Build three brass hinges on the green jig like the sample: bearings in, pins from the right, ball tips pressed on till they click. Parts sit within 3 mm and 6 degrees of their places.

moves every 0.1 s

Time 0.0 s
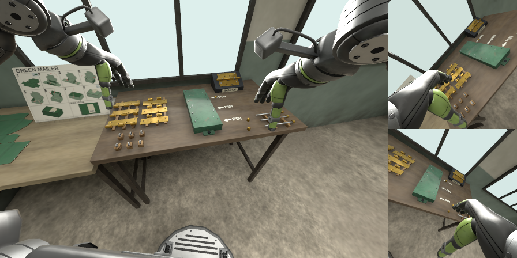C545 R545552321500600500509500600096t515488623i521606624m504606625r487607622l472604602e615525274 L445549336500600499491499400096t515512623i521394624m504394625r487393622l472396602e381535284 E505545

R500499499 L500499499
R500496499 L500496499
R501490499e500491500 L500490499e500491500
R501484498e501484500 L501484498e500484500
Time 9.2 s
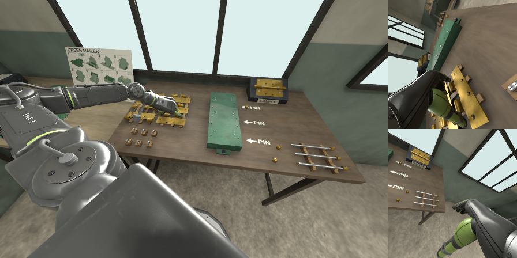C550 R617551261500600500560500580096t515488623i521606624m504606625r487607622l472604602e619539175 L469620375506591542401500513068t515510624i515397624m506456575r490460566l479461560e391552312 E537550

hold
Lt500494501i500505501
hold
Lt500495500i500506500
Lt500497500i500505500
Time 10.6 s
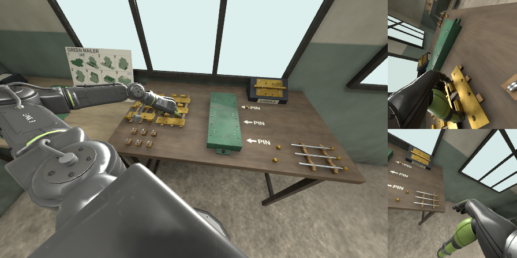C550 R617551261500600500560500580096t515488623i521606624m504606625r487607622l472604602e619539175 L469620375506591542401500513052t515499625i515407626m506456571r490460563l479461556e391552312 E537550

Li501531499m500500497
Lt501468498m500500497r500500497l500500498
Lm500500497r500500497l500500498
hold
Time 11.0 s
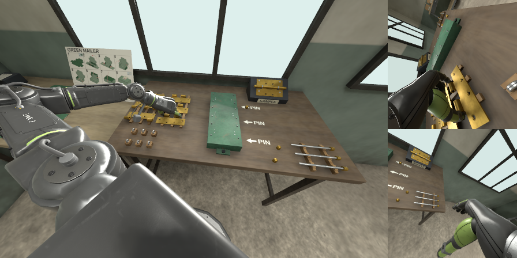C550 R617551261500600500560500580096t515488623i521606624m504606625r487607622l472604602e619539175 L469620375506591542401500513052t516498625i514406626m506456567r490460559l479460553e391552312 E537550

L501497500t500468498m500500497r500499498l500499498
L501485500
L501471499
L502458498m500499498r499499499l500499499
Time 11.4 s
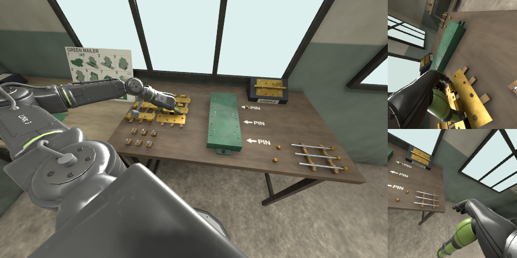C550 R617551261500600500560500580096t515488623i521606624m504606625r487607622l472604602e619539175 L469612375506590542401500513052t515498625i514406626m506456564r490459558l479459552e390552310 E537550

L506451495
L518456488
L531467480r500499499
L541482475
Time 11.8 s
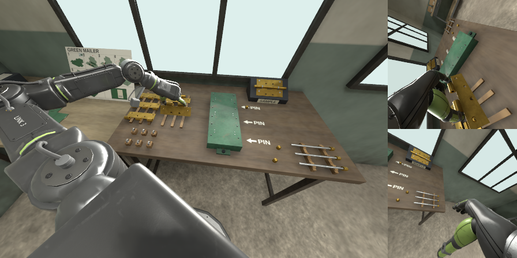C550 R617551261500600500560500580096t515488623i521606624m504606625r487607622l472604602e619539175 L478596369506590542401500513052t515498625i514407626m506455563r490458556l478458551e391551311 E537550

L545494473
L546501471
L546501471
L547501471
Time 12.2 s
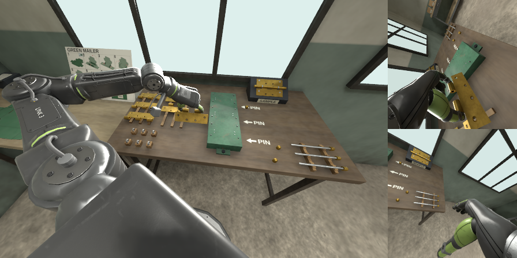C550 R617551261500600500560500580096t515488623i521606624m504606625r487607622l472604602e619539175 L498596357506590542401500513052t515498625i514407626m506455563r490458556l478458551e398552321 E537550

L546501471
Re500500501 L546501471e538500533
L546501472e543499532
L545500472e548499531
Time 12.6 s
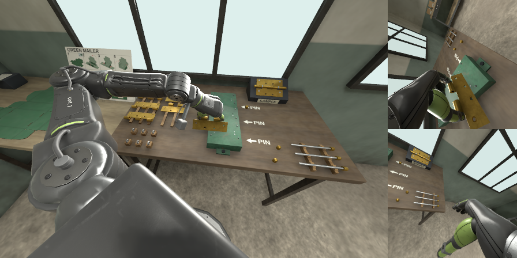C550 R617551261500600500560500580096t515488623i521606624m504606625r487607622l472604602e619539175 L518597345506590543401500513052t515498625i514407626m506455563r490458556l478458551e414552335 E537550

L542501472499499500500
L534500478
L524499484
L511499492
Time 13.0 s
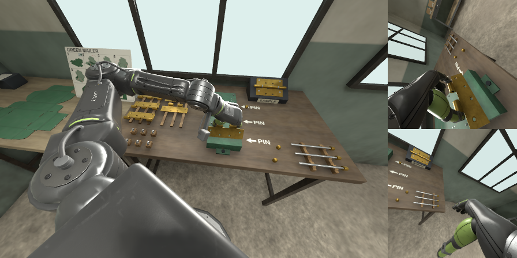C550 R617551261500600500560500580096t515488623i521606624m504606625r487607622l472604602e618539175 L531598337505591542401500512052t515498625i514407626m506455563r490458556l478458551e432552344 E537550

L502499497
hold
hold
hold
